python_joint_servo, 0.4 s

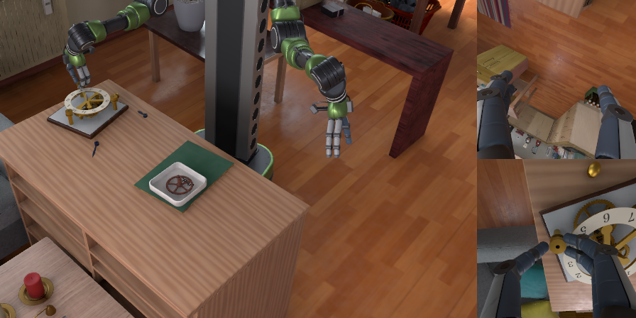R joints 11 6 89 -39 -95 -91, 479 -365 885, 0 1 -100, 23 97 1, 22, tips 0 -21 145, 12 19 146, -12 19 146. L joints 41 35 74 -29 -110 -44, 532 685 1057, 33 34 -88, -94 6 -33, 126, tips 0 75 145, 12 -74 147, -12 -74 147. Torso joints 746. Base. Camera 1761 930 2073, -67 -32 -67, -46 89 4
right.servo_j([0.189, 0.098, 1.556, -0.689, -1.660, -1.587])
right.gripper.move(0.022)
right.move_thumb(0.000, -0.021, 0.145)
right.move_index(0.012, 0.019, 0.146)
right.move_middle(-0.012, 0.019, 0.146)
left.servo_j([0.715, 0.613, 1.286, -0.509, -1.923, -0.764])
left.gripper.move(0.126)
left.move_thumb(0.000, 0.075, 0.145)
left.move_index(0.012, -0.074, 0.147)
left.move_middle(-0.012, -0.074, 0.147)
torso.move(0.746)
base.move(0.000, 0.000, 0.000)

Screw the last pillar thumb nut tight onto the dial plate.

right.servo_j([0.265, -0.051, 1.724, -0.380, -1.089, -2.516])
right.gripper.move(0.019)
right.move_thumb(0.000, -0.019, 0.146)
right.move_index(0.012, 0.016, 0.147)
right.move_middle(-0.012, 0.017, 0.147)
left.servo_j([0.714, 0.615, 1.283, -0.509, -1.922, -0.763])
